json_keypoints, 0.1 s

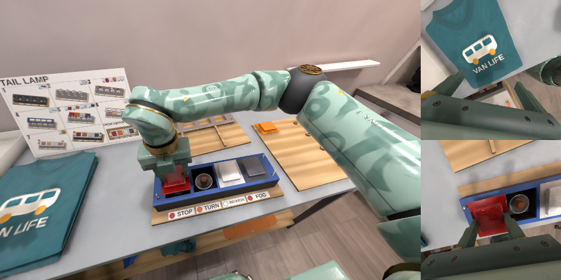R 427 28 895, 0 0 -100, -4 -100 0, 55. L 425 445 993, 0 0 -100, -66 -75 0, 110. Base. Head -14 46. Camera 202 -20 1245, 68 -17 -72, -25 -97 0
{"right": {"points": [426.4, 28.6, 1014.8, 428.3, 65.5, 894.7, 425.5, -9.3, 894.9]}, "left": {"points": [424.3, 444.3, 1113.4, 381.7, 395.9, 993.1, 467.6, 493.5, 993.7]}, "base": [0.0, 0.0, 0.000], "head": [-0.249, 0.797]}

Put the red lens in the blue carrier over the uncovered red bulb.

{"right": {"points": [426.9, 27.8, 1006.3, 427.5, 61.0, 886.2, 425.0, -5.9, 886.4]}, "left": {"points": [424.2, 444.1, 1113.5, 381.6, 395.7, 993.2, 467.4, 493.3, 993.8]}, "base": [0.0, -0.2, 0.000]}
